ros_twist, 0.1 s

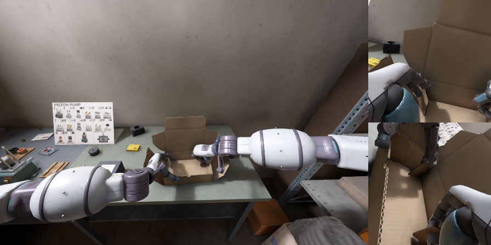R 707 -102 38, 30 -9 -95, 49 87 8, 0, tips 21 47 134, 28 64 136, 9 56 75. L 636 66 74, 33 -60 -73, -89 -45 -3, 119, tips 22 23 145, 34 -123 155, 5 -123 154. Base. Head 0 33. Camera 211 0 623, 84 0 -54, 0 -100 0

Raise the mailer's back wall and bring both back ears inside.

right_twist: {linear: {x: 0.000, y: 0.000, z: 0.000}, angular: {x: 0.00, y: 0.00, z: 0.00}}
right_gripper: {position: 0.000}
right_thumb: {thumb_x: 0.000, thumb_y: 0.000, thumb_z: 0.000}
right_index: {index_x: 0.000, index_y: 0.000, index_z: 0.000}
right_middle: {middle_x: 0.000, middle_y: 0.000, middle_z: 0.000}
left_twist: {linear: {x: 0.003, y: 0.004, z: -0.011}, angular: {x: 0.08, y: -0.13, z: 0.02}}
left_gripper: {position: 0.106}
left_thumb: {thumb_x: 0.000, thumb_y: 0.000, thumb_z: 0.000}
left_index: {index_x: 0.000, index_y: 0.000, index_z: 0.000}
left_middle: {middle_x: -0.001, middle_y: 0.012, middle_z: -0.001}
cmd_vel: {linear: {x: 0.000, y: 0.000}, angular: {z: 0.00}}
head: {pan: 0.00, tilt: 0.00}
